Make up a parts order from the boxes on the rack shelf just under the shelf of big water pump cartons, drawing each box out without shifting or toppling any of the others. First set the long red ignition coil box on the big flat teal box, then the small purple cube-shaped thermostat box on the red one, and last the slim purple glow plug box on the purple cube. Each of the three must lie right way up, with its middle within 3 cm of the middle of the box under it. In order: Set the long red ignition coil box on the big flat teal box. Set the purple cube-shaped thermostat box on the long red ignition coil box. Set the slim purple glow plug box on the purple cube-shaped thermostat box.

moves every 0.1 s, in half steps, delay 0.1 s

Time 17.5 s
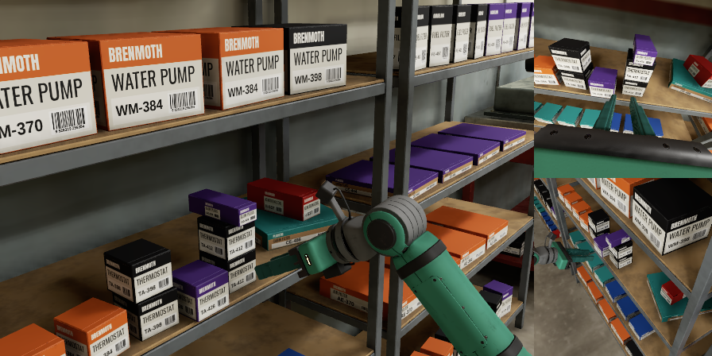C517 R497615483435550557566500575032e606643404

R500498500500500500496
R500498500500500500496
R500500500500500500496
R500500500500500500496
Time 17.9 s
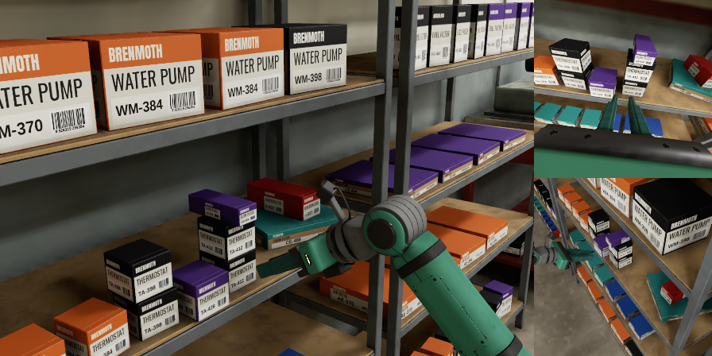C517 R497614483435550557566500575024e606643404

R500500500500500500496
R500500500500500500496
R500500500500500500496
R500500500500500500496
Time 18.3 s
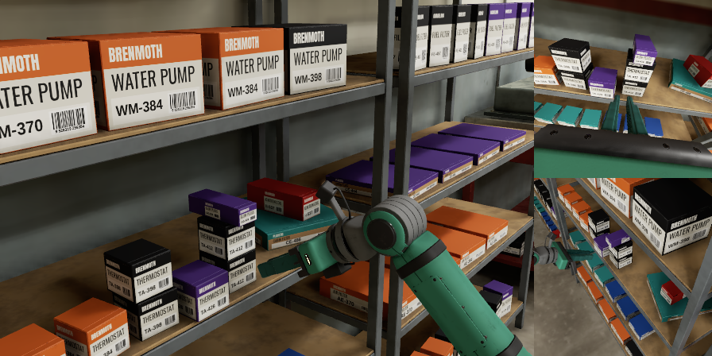C517 R497615483435550557566500575016e606643404

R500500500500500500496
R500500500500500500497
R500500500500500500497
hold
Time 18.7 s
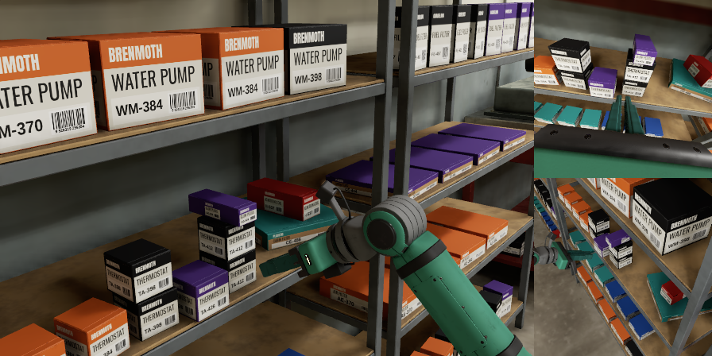C517 R497615483435550557566500575008e606643404

R500500500500500500497
R488502494499500498540
R469508487497500497540
R450514479496502495540
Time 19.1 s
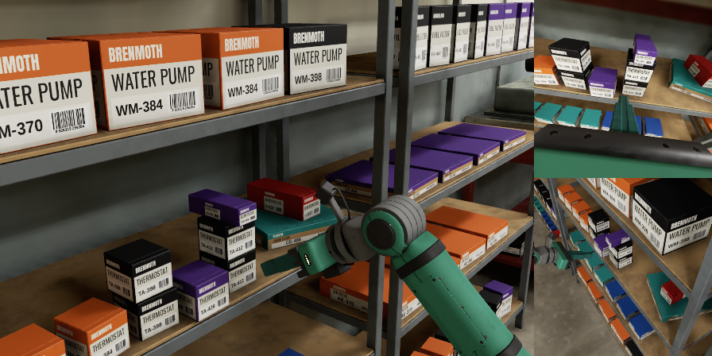C517 R496615483435551557566500575000e605642403

R433518475494502492540
R435518473494500492540
R449514482495500494540
R469508487497500497518
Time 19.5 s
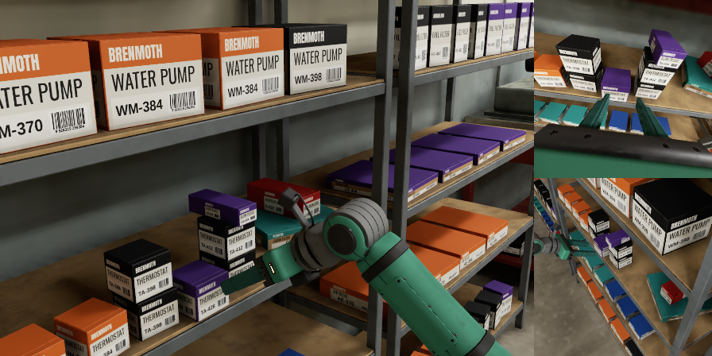C517 R485618478438555556567500574061e597635400

hold
hold
hold
hold
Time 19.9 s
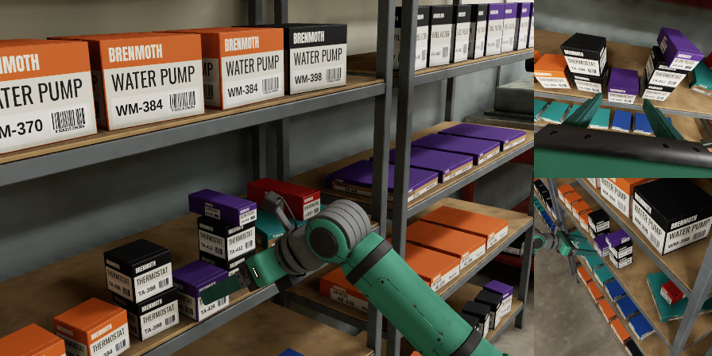C517 R480620476439557555567500574094e594632399

R491508508
R481518515500498500500
R480524519
R478524520
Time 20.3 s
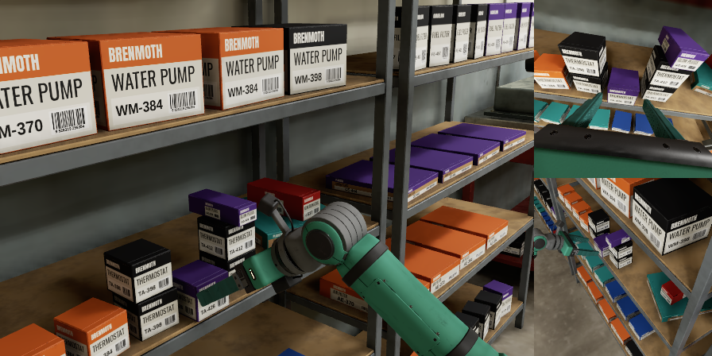C517 R478622478439558555567500575094e593632401

R476524522500498500500
R477524519
R481520518
R486516514498498501500
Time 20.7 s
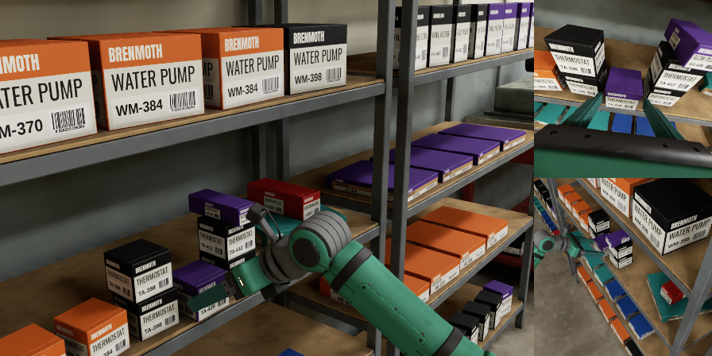C517 R473627482439558554566500575094e591633404

R491510508
hold
hold
hold
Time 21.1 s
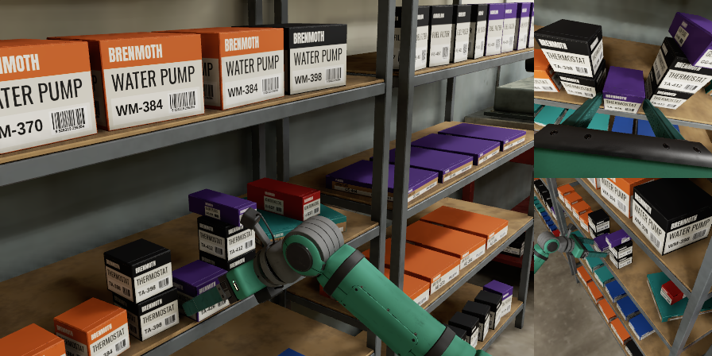C517 R471629484438558553565500576094e590633406

R500498500500500500496
hold
R500500500500500500496
hold
R500500500500500500496
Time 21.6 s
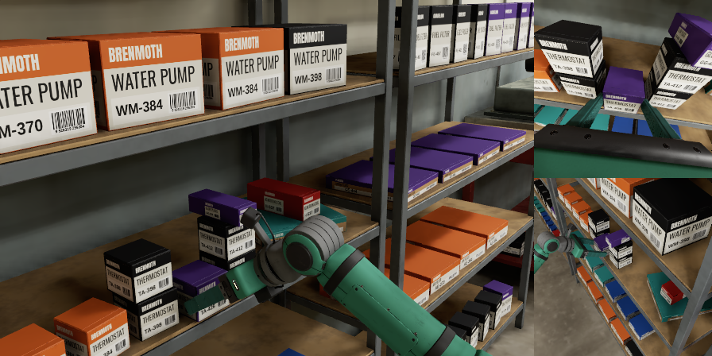C517 R471629484438558553565500576086e590633406

hold
R500500500502500499496
hold
R500500500500500500496
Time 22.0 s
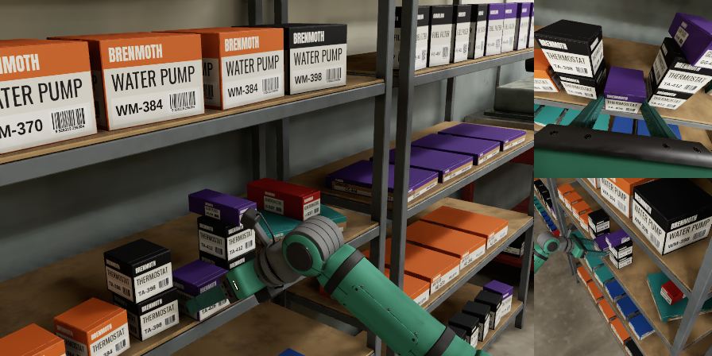C517 R471629484438558553565500576080e590633406

hold
R506492495500500500496
R517480486
R533474471e520504476
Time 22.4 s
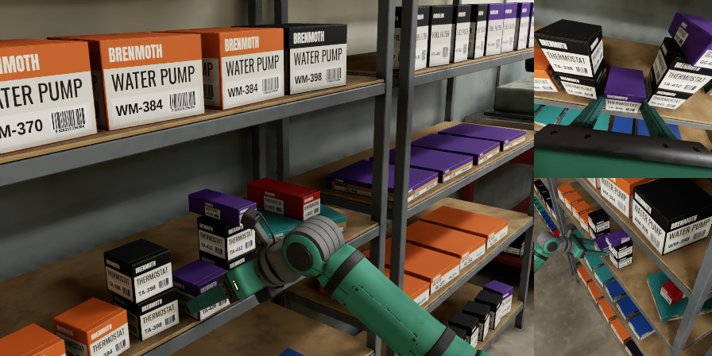C517 R471629484438558553565500576078e591633405

R552476456e539514471
R568478447e551524474
R580476456e555526479
R583470484e542522489
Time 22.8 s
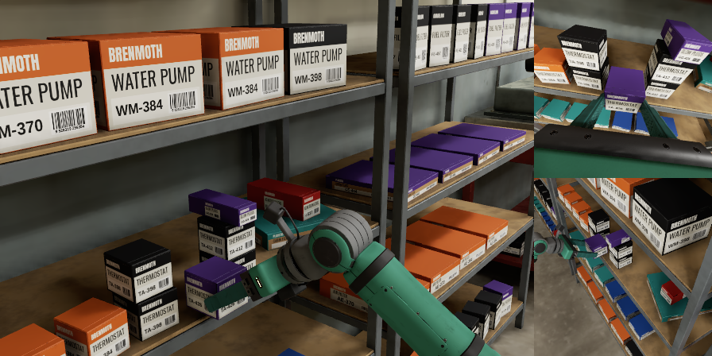C517 R482624475438557553565500576078e598636400

R578464529e518514503
R570462561e497506513
R568460574500502500500
R566458575
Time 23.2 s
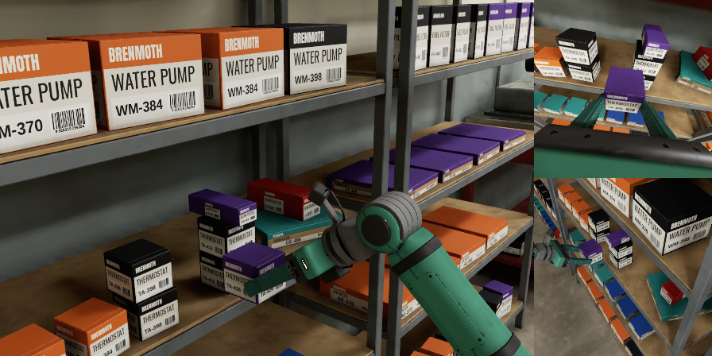C517 R498616479438558553565500576078e603639401

R566460575
R563462575
R559462579
R552464584
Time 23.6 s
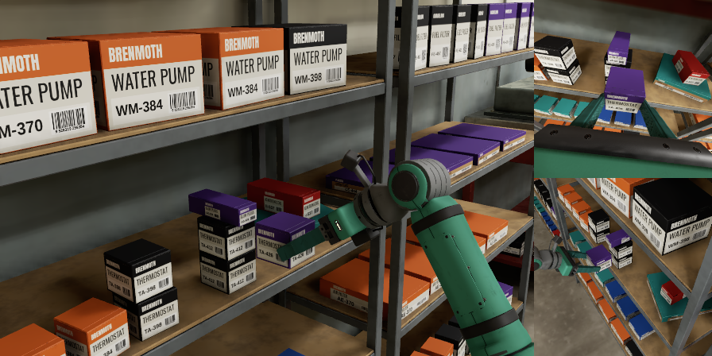C517 R511609493438558553565500576078e597638406

R545468590
R532476597
R518482601e440468553
R505488604
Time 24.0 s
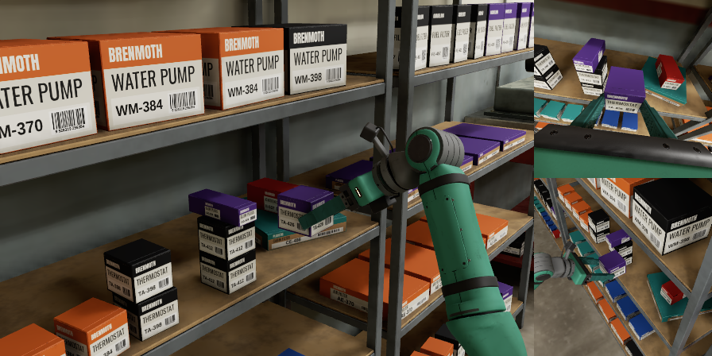C517 R522602512438558553565500576078e585633415

R495492605501502502500
R489498604
R485498602501502502500
R483500603
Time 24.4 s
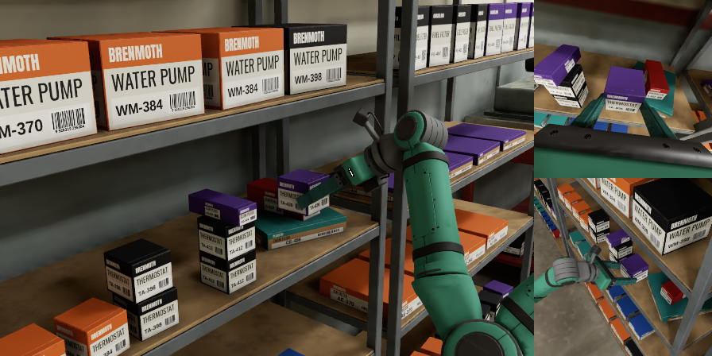C517 R522600537438558553566500575078e573626430

R481500603
R481500603e473468568
R479500602e475466567
R481500598
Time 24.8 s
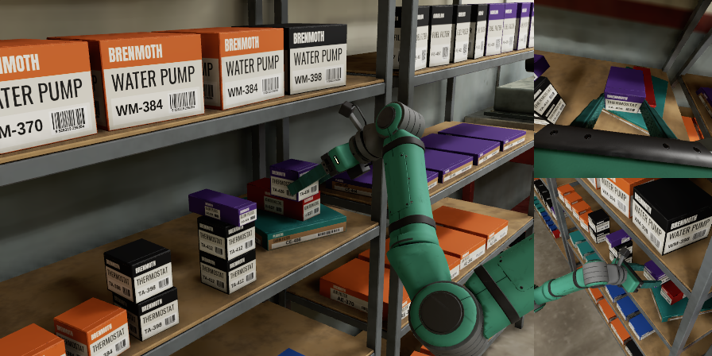C517 R518600560439558554566500575078e566619446

R483500591
R486498575503502500500
R489498553
R493498529
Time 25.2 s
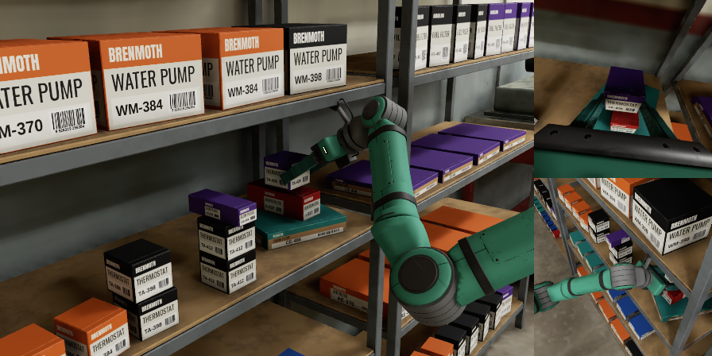C517 R515600580439558554566500575078e563612461

R496500511
hold
hold
hold
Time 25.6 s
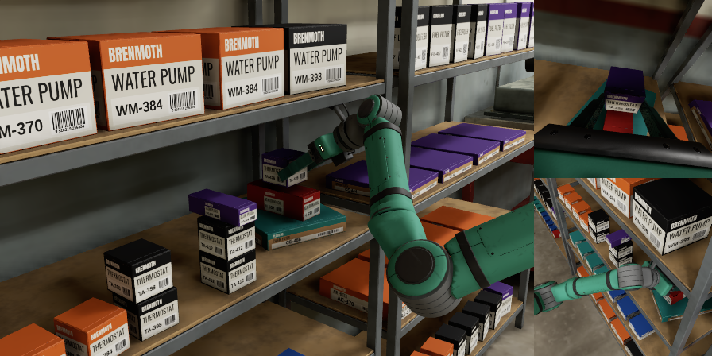C517 R514600584439557555567500574078e563611464

hold
R499508498
R500516500
R500520500
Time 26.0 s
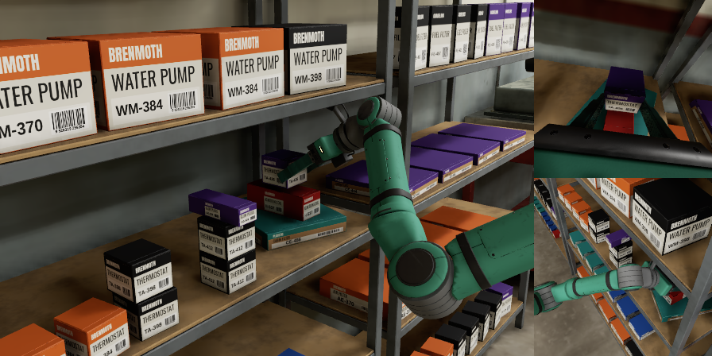C517 R514601584439557555567500574078e563612463

R502518499
hold
R500502500
hold
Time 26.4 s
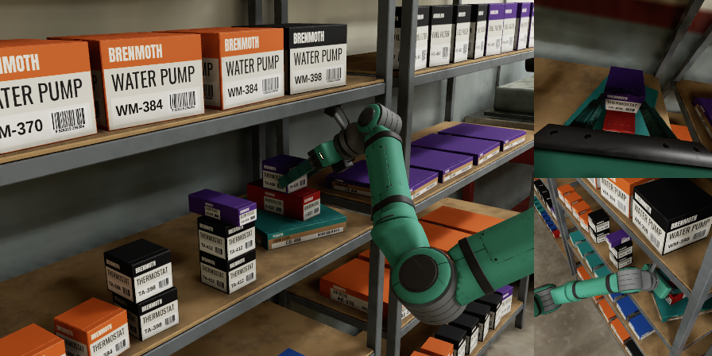C517 R514604584439557555567500574078e564614462

R500502500500500500500
R500502500500500500518
hold
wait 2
R502496499
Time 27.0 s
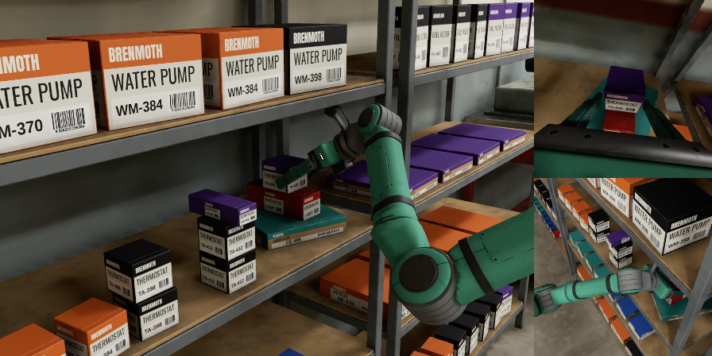C517 R514605584439557555567500574096e564614463

R513486487501500502500
R525472474503500503500
R540458457504500505500e499504470
R543450442506500508500e500508459
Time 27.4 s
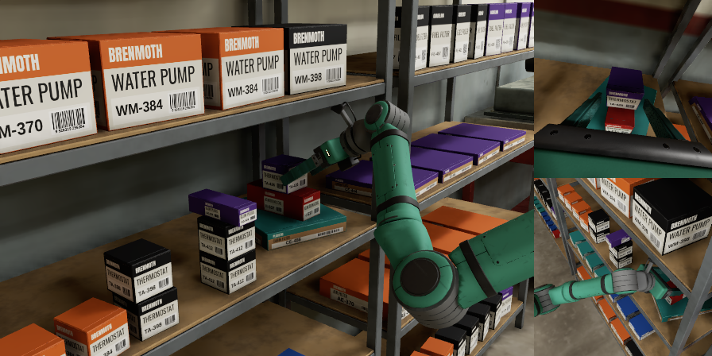C517 R517602581438556555567500574096e564615461

R528456420506500508500e509520441
R510470407508500507500e518530426
R489480398508500507500e525534413
R475490396506500508500e532538410
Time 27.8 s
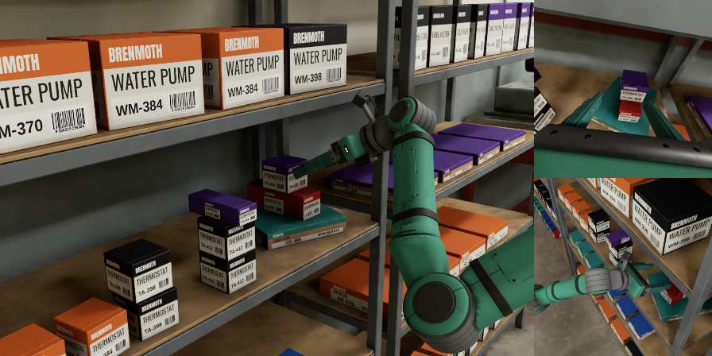C517 R523592562435548559567500574096e566619449

R470494396506500508500e539538412
R471494397506500508500e547538415
R468494397506500508500e551536420
R468496397506500508500e553532426
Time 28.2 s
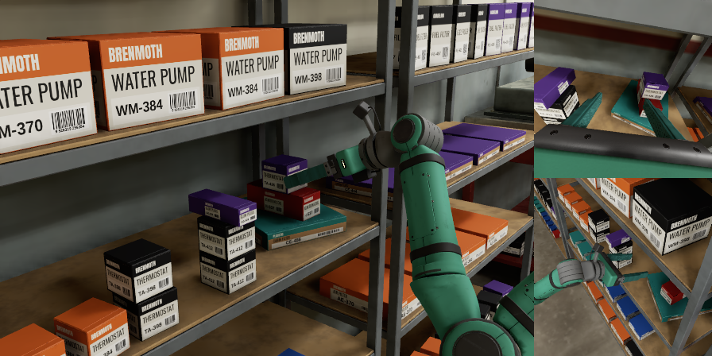C517 R516590540432541561567500574096e575627430

R465496400506500508500e554530430
R459498402508500507500
R453500404508500507500
R446502408506498508500
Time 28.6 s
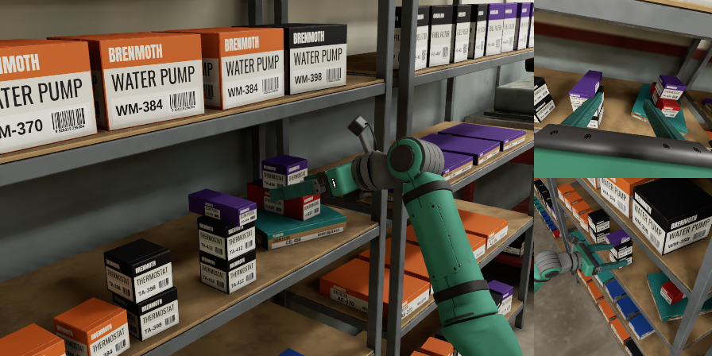C517 R508590518430534563567500574096e587634414

R442504419506498508500
R443506433505500506500
R453506451504500505500
R466504468504500505500
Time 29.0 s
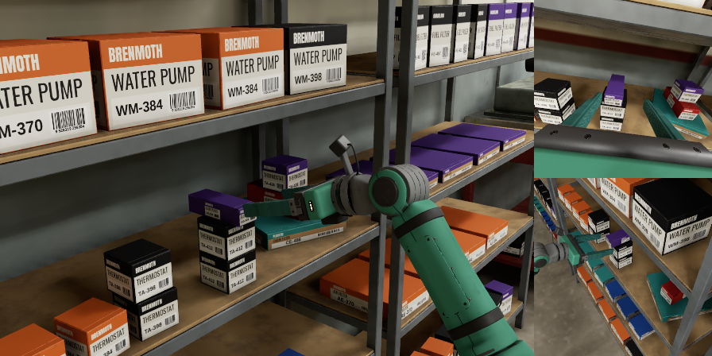C517 R497591503429528564567500574096e596637406

R483502485
R495500497
hold
hold
R484506515500500500468
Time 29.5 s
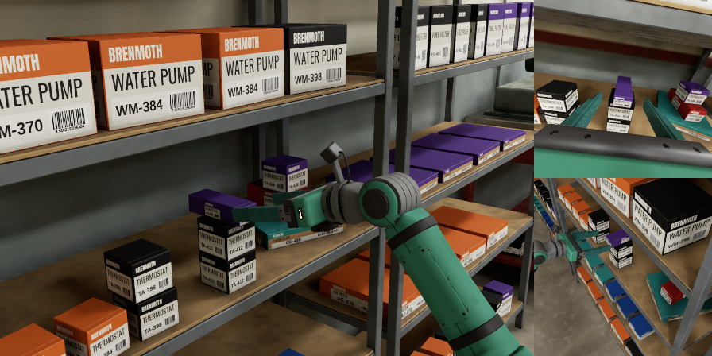C517 R493591499428526565567500574096e597638404

R468512531e475488510
R457514542
R453512543
R454512542
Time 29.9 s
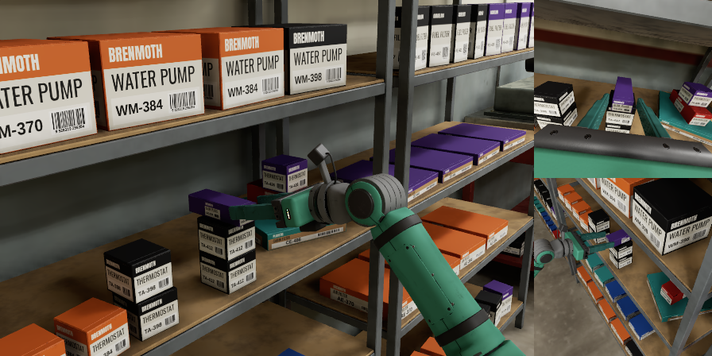C517 R487593504428526565567500574064e593635406

R461510534
R469508528
R475506523
R484502513
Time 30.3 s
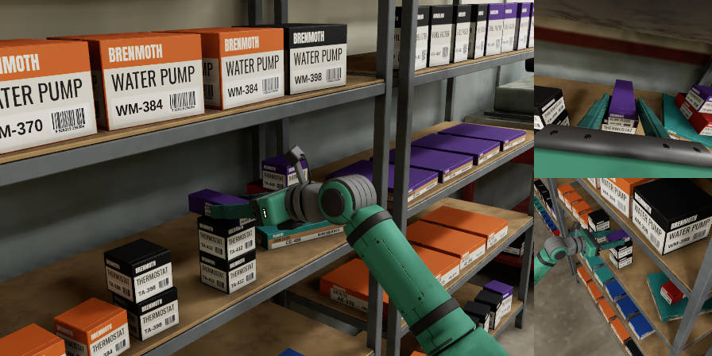C517 R478596513428526565567500574064e587632411

hold
hold
hold
R500500500500500500496
hold
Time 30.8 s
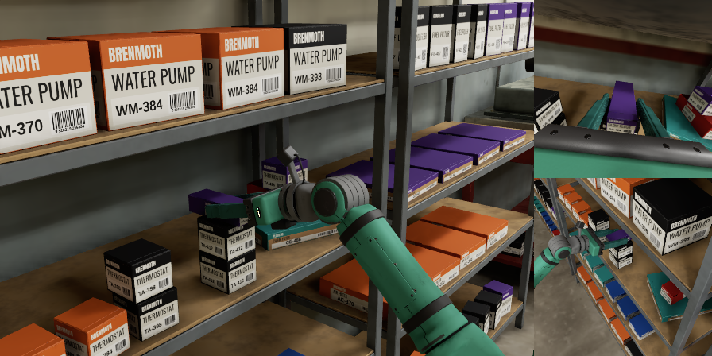C517 R476596514428526565567500574064e585632412

R500500500500500500496
hold
R500500500500500500496
hold
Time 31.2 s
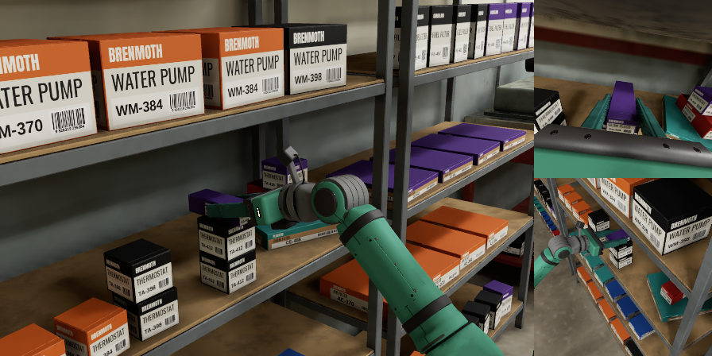C517 R476596514428526565567500574056e585632412

R500498500500500500496
hold
R500498500500500500496
hold
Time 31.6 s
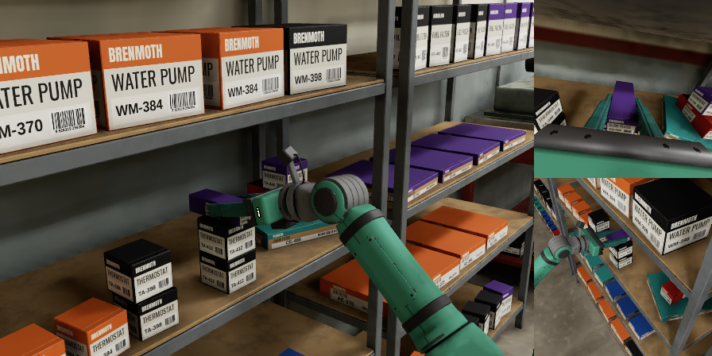C517 R476596514428526565567500574049e585632412

R502488499
R506468498
R516450510
R526442533
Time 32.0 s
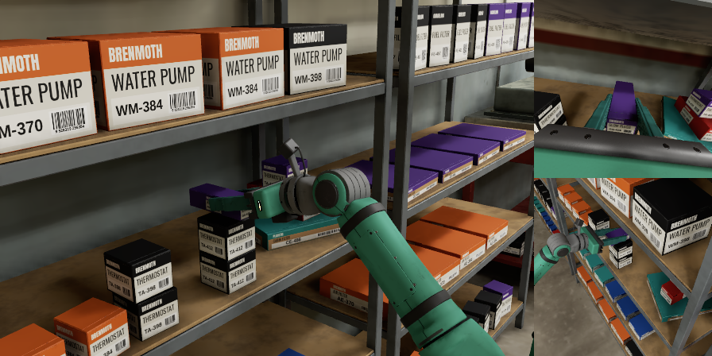C517 R477591514428526565567500574049e584630412

R535452559
R541474583e472490545
R544490596e478498556
R545498600e482502564
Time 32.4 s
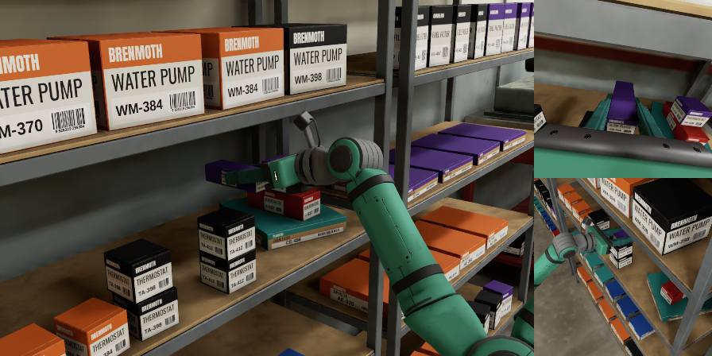C517 R484584526428526565567500574049e577626418

R545500600e483502565
R544500598e483500568
R544500598e485498571
R543502601e487494573
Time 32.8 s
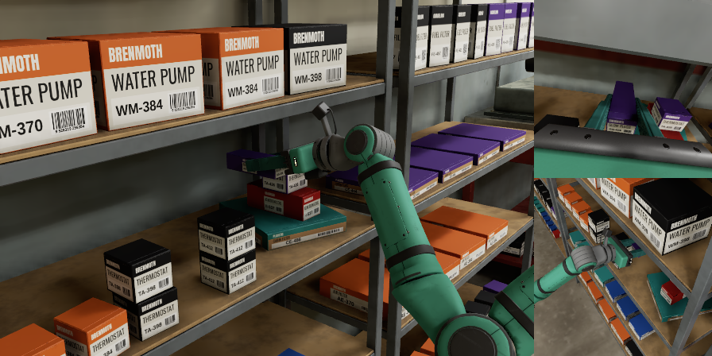C517 R495584550428526565567500574049e573626432

R545502600e487492573
R544500598e488490574
R543500594e492488573
R541500588e494488569
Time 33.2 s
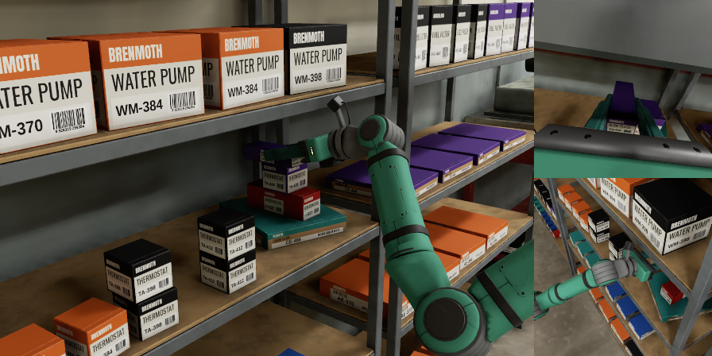C517 R504584572428526564567500574049e570624448

R534500573e495488558
R523500554e497490541
R514498530
R506498511
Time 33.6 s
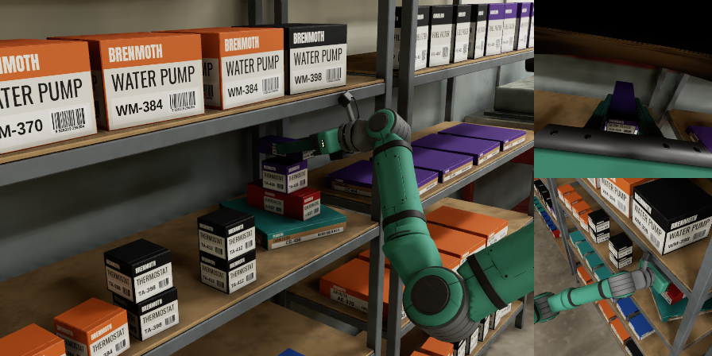C517 R510584586428526564567500574049e569622461

R501498502
hold
hold
R500508500
R500516500
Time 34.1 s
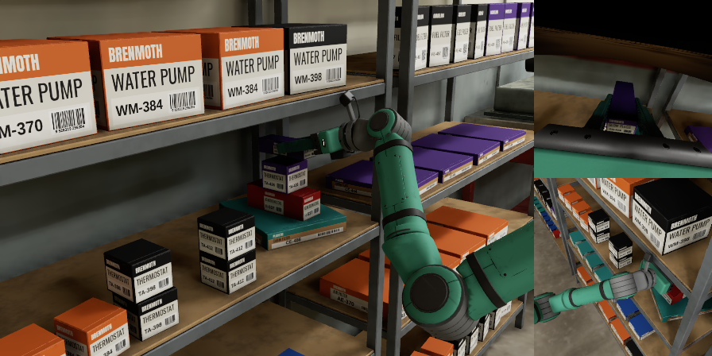C517 R511584587428526565567500574049e569622462

R500520500
R500518500
R500510500
hold
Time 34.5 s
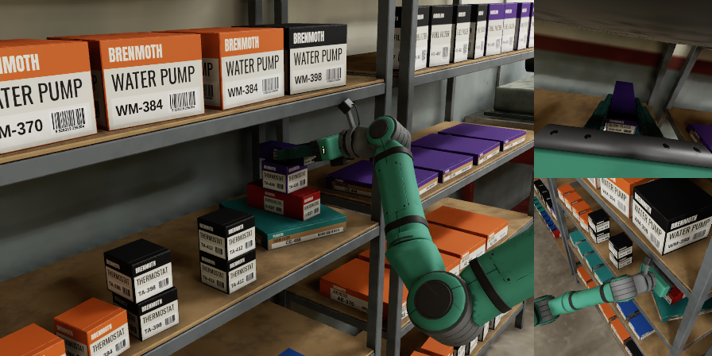C517 R511588587428526565567500574049e571624461

hold
R500500500500500500531
hold
hold
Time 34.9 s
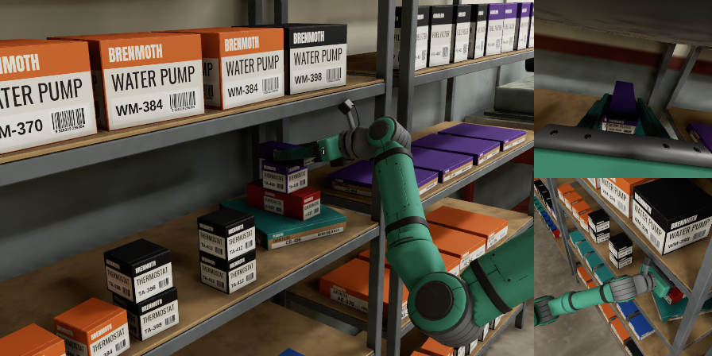C517 R511588587428526565567500574078e571624461

hold
R507498492
R520496481
R538492467
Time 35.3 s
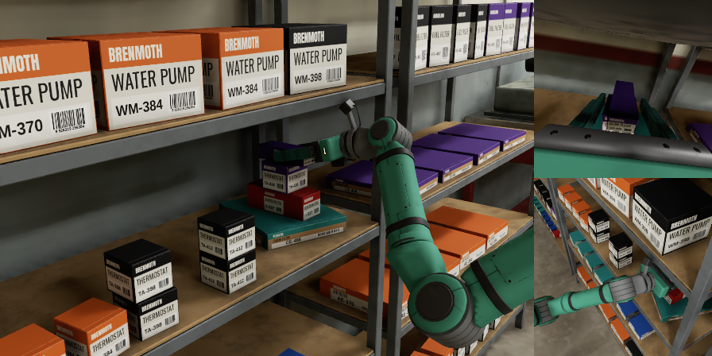C517 R511588587428526565567500574080e572625461

R550490454
R560488444e516522472
R567486440e516520472
R569484436e518522475
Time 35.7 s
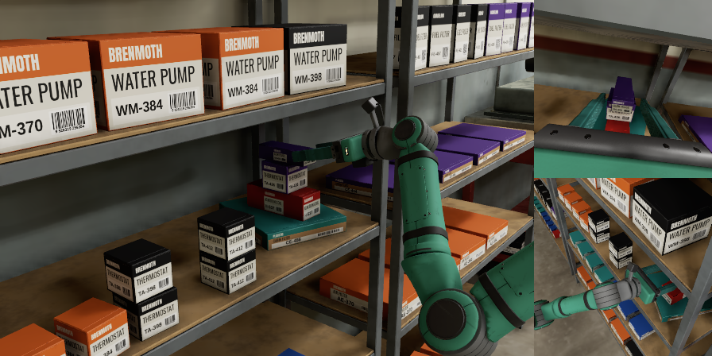C517 R522586577428526565567500574080e575629456

R571484438e519522479
R567486440e519520482
R560488447e516516487
R547492457e511512491
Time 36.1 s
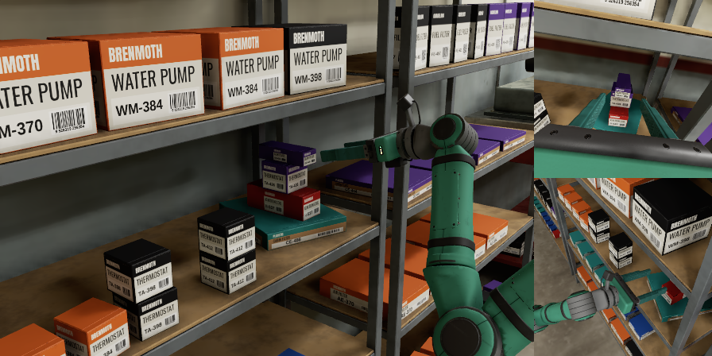C517 R538582562428525565567500574080e580634451

R534494469e506506495
R520496481
hold
R502500499
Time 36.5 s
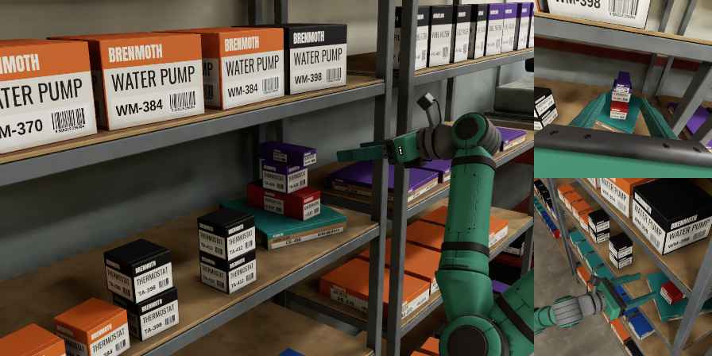C517 R545581557428526565567500574080e582637449

hold
hold
hold
hold
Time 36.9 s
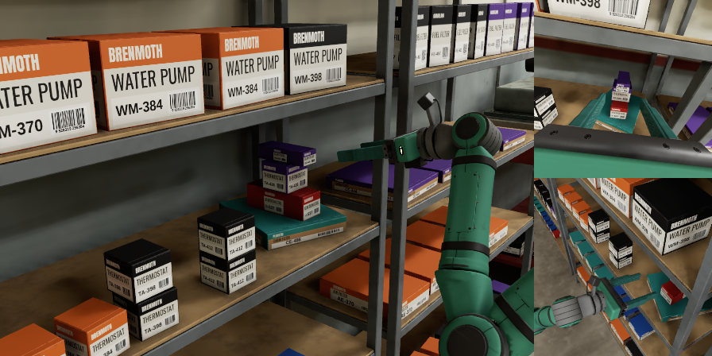C517 R545581557428526565567500574080e582637449

hold
hold
hold
hold
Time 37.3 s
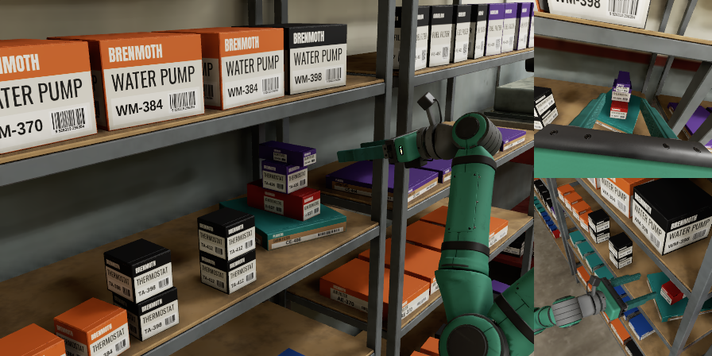C517 R545581557428526565567500574080e582636449

done
